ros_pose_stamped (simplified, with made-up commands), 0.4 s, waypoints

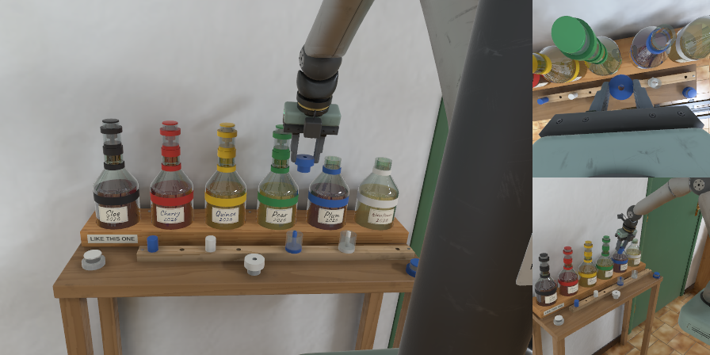R 592 67 975, 33 -4 -94, -11 -99 0, 39. Base. Camera -205 273 1228, 92 -14 -35, -13 -99 6
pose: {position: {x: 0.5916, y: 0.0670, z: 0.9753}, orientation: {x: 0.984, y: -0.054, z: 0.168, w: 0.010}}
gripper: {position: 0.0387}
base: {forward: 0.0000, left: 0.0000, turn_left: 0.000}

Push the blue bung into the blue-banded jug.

pose: {position: {x: 0.6435, y: -0.0092, z: 0.9991}, orientation: {x: 0.985, y: -0.018, z: 0.172, w: 0.004}}
gripper: {position: 0.0287}
base: {forward: 0.0000, left: -0.0001, turn_left: 0.000}
